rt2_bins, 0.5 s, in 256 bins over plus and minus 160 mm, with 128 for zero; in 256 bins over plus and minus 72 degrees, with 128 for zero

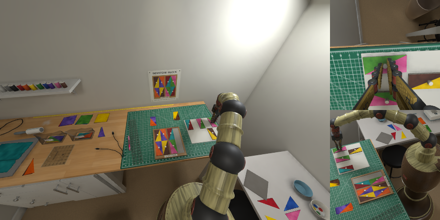R 603 -506 38, -1 1 -100, -99 16 1, 11. Base. Camera 58 159 864, 69 -22 -69, -30 -95 0

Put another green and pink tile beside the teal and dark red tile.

0 128 128 135 128 128 128 255 128 128 128
